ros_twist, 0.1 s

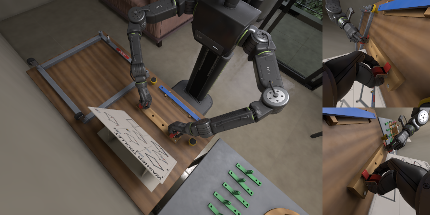R 590 -41 852, 42 0 -91, 0 100 0, 24, tips 13 20 105, 20 57 105, 5 57 106, -8 33 55, -18 33 50. L 592 198 853, 43 0 -91, 1 100 0, 25, tips 13 -19 104, 20 -56 106, 5 -58 105, -8 -34 55, -18 -33 51. Base. Camera 876 282 1671, -38 -26 -89, -69 72 8

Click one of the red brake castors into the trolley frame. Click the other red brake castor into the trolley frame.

right_twist: {linear: {x: 0.000, y: 0.000, z: 0.000}, angular: {x: 0.00, y: 0.00, z: 0.00}}
right_gripper: {position: 0.009}
right_thumb: {thumb_x: 0.005, thumb_y: 0.065, thumb_z: -0.019}
right_index: {index_x: -0.008, index_y: -0.036, index_z: -0.012}
right_middle: {middle_x: 0.000, middle_y: -0.028, middle_z: -0.013}
right_ring: {ring_x: 0.000, ring_y: 0.000, ring_z: -0.010}
right_little: {little_x: -0.004, little_y: -0.001, little_z: -0.012}
left_twist: {linear: {x: 0.000, y: 0.000, z: 0.000}, angular: {x: 0.00, y: 0.00, z: 0.00}}
left_gripper: {position: 0.010}
left_thumb: {thumb_x: 0.000, thumb_y: 0.000, thumb_z: 0.000}
left_index: {index_x: 0.001, index_y: 0.022, index_z: 0.006}
left_middle: {middle_x: 0.000, middle_y: 0.000, middle_z: 0.000}
left_ring: {ring_x: 0.000, ring_y: 0.000, ring_z: 0.000}
left_little: {little_x: 0.000, little_y: 0.000, little_z: 0.000}
cmd_vel: {linear: {x: 0.000, y: 0.000}, angular: {z: 0.00}}
